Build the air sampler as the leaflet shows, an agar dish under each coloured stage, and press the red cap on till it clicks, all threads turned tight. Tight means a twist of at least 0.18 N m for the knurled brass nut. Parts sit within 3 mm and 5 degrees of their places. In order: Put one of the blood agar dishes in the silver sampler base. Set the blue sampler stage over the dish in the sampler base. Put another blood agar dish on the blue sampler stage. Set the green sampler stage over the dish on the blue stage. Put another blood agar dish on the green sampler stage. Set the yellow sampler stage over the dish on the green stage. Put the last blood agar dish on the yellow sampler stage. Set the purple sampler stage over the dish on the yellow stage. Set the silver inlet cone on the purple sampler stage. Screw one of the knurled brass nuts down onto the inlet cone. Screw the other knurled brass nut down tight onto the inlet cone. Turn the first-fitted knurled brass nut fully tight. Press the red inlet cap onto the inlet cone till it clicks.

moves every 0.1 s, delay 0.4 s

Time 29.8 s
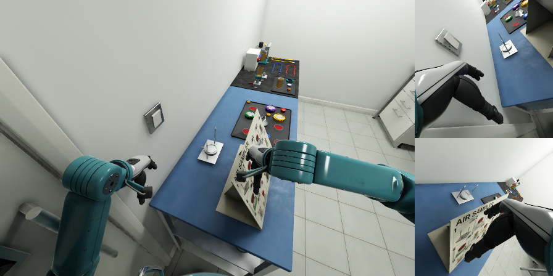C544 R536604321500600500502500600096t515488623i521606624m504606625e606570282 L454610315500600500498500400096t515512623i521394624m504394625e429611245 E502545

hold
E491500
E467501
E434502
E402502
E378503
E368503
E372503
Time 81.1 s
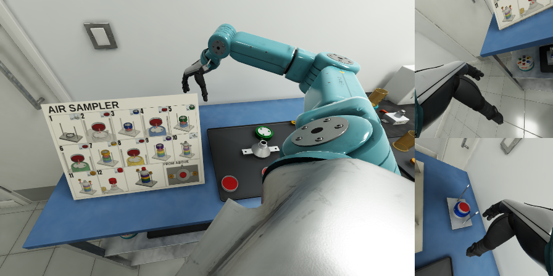C545 R491580390500600501423499564087t515496625i521597626m504598625e575539344 L413615235505600496580494440096t515512623i521394624m504394625e456612174 E447546

R550517492500507500500
R548522492499507500500
R546526492499508499500
R545528492500508499500
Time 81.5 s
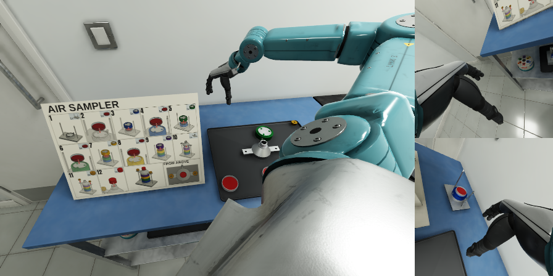C545 R514581386500600500431500572087t515496625i521597626m504598625e591520330 L413615235505600496580494440096t515512623i521394624m504394625e456612174 E447546

R544529492500507499500
R543529493500507500500
R542530493500507500500
R537529494500505499500
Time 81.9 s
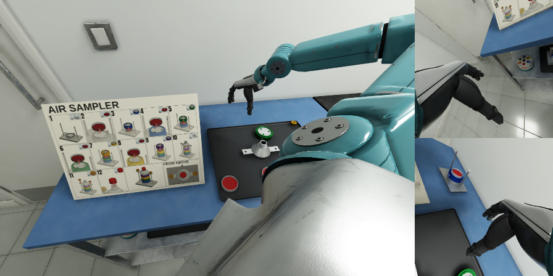C545 R534590383500600500440500580087t515496625i521597626m504598625e597512318 L413615235505600496580494440096t515512623i521394624m504394625e456612174 E447546

R528526495500503499500
R517520497
R508514499
R503508500
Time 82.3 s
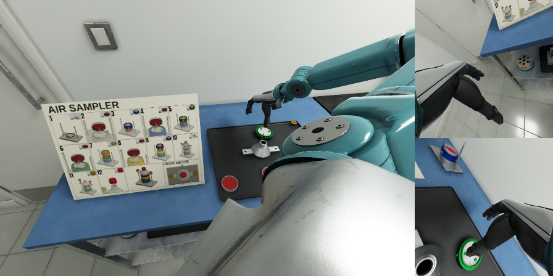C545 R553603380500600500449500586087t515496625i521597626m504598625e600511313 L413615235505600496580494440096t515512623i521394624m504394625e456612174 E447546

hold
hold
hold
hold
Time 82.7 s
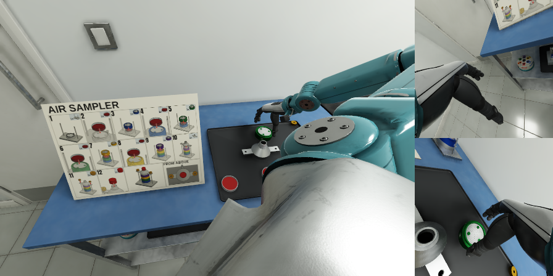C545 R562612378500600500451500587087t515496625i521597626m504598625e601515313 L413615235505600496580494440096t515512623i521394624m504394625e456612174 E447546

hold
R500505500
R500510500
R500512500
R500511500
R500509500
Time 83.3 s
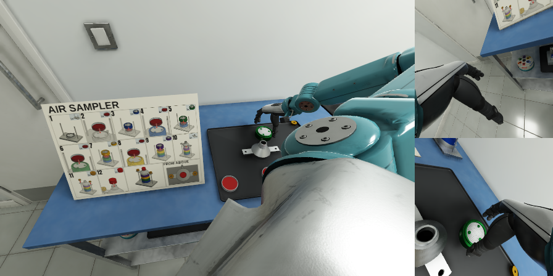C545 R562613378500600500451500587087t515496625i521597626m504598625e602516313 L413615235505600496580494440096t515512623i521394624m504394625e456612174 E447546

R500507500
R500504500
hold
hold
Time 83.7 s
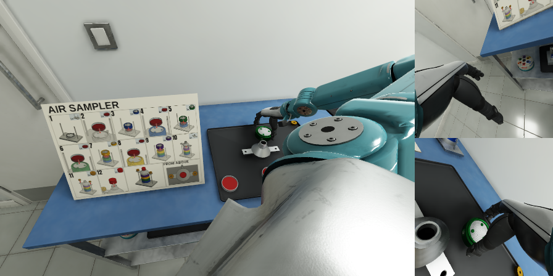C545 R562617378500600500451500587087t515496625i521597626m504598625e603520313 L413615235505600496580494440096t515512623i521394624m504394625e456612174 E447546

Rt500501500i500499500m500497500
Rt500503500i500497500m500495500
hold
Rt500503500i500497500m500495500
Rt500503500i500497500m500495500
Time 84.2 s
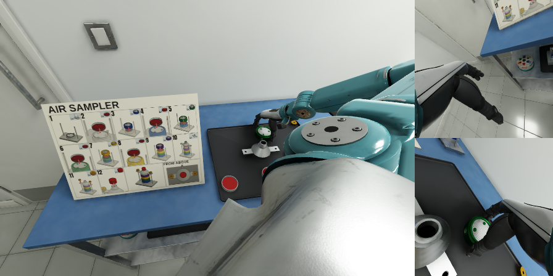C545 R562619378500600500451500587086t515496625i521597626m504598625e603522313 L413615235505600496580494440096t515512623i521394624m504394625e456612174 E447546

Rm500495500
Rt500503500i500497500m500495500
Ri500497500m500495500
Rt500500499m500499500
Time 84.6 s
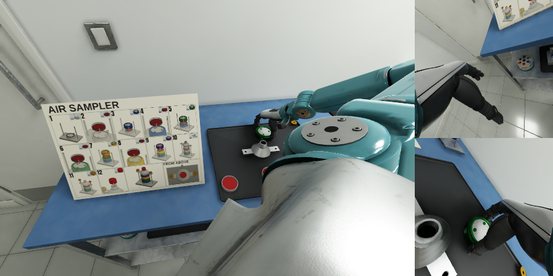C545 R562619378500600500451500587078t515500625i521593626m504591625e603522313 L413615235505600496580494440096t515512623i521394624m504394625e456612174 E447546

Rt500498500i500497500
Rm500501500
Ri500497500
Rt500499500i500497500
hold
Ri500501500
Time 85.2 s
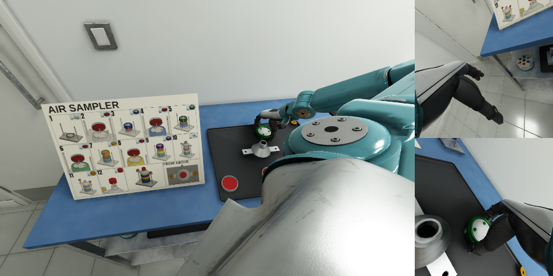C545 R562619378500600500451500587072t515500624i521588626m504587626e603522313 L413615235505600496580494440096t515512623i521394624m504394625e456612174 E447546

Rt500506501i500498500m500498500
Rt500512501i500494500m500495500
Rt500516500i500490499m500494499
R500499500t500514500
R499490500t500515500i499490499m500494499
R495479501t501515500
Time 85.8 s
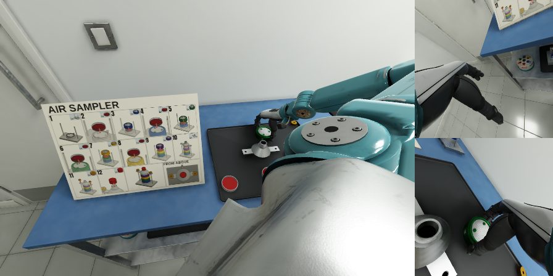C545 R562619378500600500451500587072t515500625i521586626m504587626e603522313 L413615235505600496580494440096t515512623i521394624m504394625e456612174 E447546

R484469503e496482497
R472463505e497487497
R461464506e497495502
R455467507e496502509
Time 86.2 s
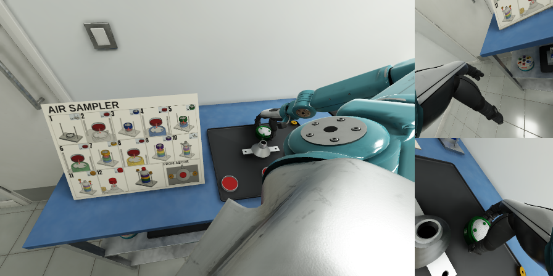C545 R562617378500600500451500587068t515502625i521585625m504585625e603521313 L413615235505600496580494440096t515512623i521394624m504394625e456612174 E447546

R452471509e494509516
R451474509
R449476509
R448477509
